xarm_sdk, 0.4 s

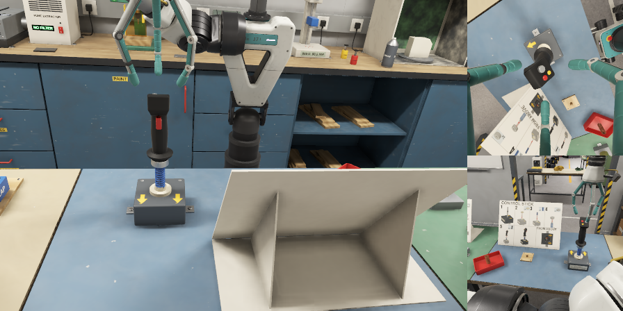R 539 -273 317, 1 1 -100, -57 82 1, 80, tips 0 -46 199, 40 23 199, -40 23 200. Base. Camera 1224 -206 526, -87 12 -48, 9 99 8
arm.set_servo_cartesian([539.3, -273.0, 317.4, 179.7, 0.7, -145.3])
arm.set_gripper_position(388)
arm.move_thumb(0.0, -46.5, 199.2)
arm.move_index(40.0, 23.1, 199.5)
arm.move_middle(-40.0, 23.3, 199.6)
base.move(0.0, 0.0, 0.0)

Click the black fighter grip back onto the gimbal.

arm.set_servo_cartesian([495.5, -274.3, 372.1, 180.0, 0.4, -145.3])
arm.set_gripper_position(390)
arm.move_thumb(0.0, -46.7, 199.2)
arm.move_index(40.0, 23.2, 199.4)
arm.move_middle(-40.0, 23.4, 199.5)
base.move(0.1, 0.0, 0.0)
